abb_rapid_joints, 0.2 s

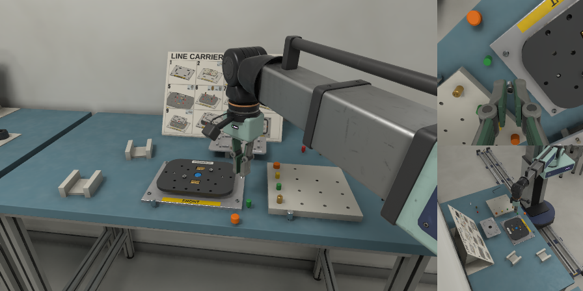R joints 58 94 106 106 0 -94 -112, 407 -566 940, -1 0 -100, 81 -59 -1, 8. Torso joints 630. Base. Camera 385 -22 1279, 12 -88 -46, -99 -14 0
MoveAbsJ [57.7,94.0,106.3,106.3,-0.3,-94.4,-111.5], vmax, fine, tool0;
g_MoveTo 7.7;
Set_torso [630.0];
Set_base [0.0,0.0,0.0];

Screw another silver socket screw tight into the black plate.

MoveAbsJ [55.9,93.8,122.1,122.1,0.1,-94.1,-133.7], vmax, fine, tool0;
g_MoveTo 0.0;
Set_base [-0.2,0.0,0.0];
